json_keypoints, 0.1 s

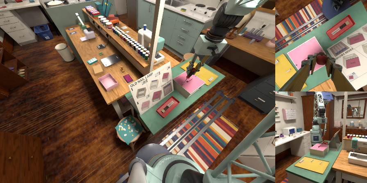R 686 145 1072, 0 0 -100, -43 90 0, 31. Base. Camera 41 245 1565, 48 27 -83, 50 -87 0
{"arm": {"points": [686.4, 145.2, 1191.6, 697.2, 121.9, 1071.6, 675.2, 167.9, 1071.5]}, "base": [0.0, 0.0, 0.000]}

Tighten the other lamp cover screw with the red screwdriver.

{"arm": {"points": [686.7, 145.4, 1191.1, 691.2, 136.2, 1071.1, 682.0, 154.0, 1071.1]}}
